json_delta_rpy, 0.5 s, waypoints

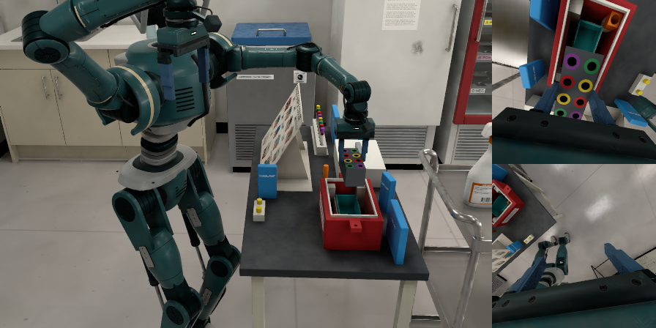R 345 -335 571, 0 0 -100, 0 -100 0, 110. L 546 204 210, 1 1 -100, -89 -46 -1, 56. Base. Camera 915 -1107 880, -44 77 -46, 88 48 -2

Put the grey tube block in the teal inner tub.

{"right": {"position": {"x": 0.1, "y": 0.0, "z": -0.5}}, "left": {"position": {"x": 19.8, "y": -59.5, "z": -55.4}, "rotation": {"roll": 0.0, "pitch": 0.0, "yaw": -2.5}, "grip": 0.45}}
